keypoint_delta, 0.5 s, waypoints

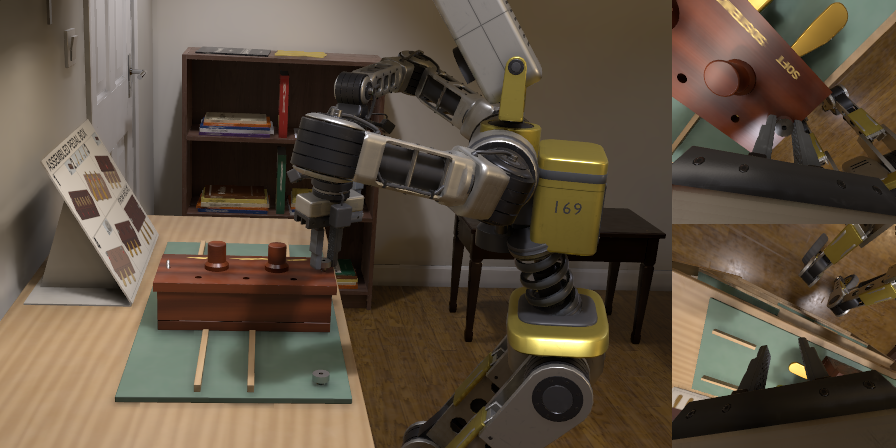R 43 436 1687, -1 100 0, 68 0 -73, 40. L 4 495 1451, -5 100 7, 82 0 57, 23. Base. Camera 614, 1 28 96, 100 -5 0

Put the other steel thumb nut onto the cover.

R500500500 L500490500514500510487500490
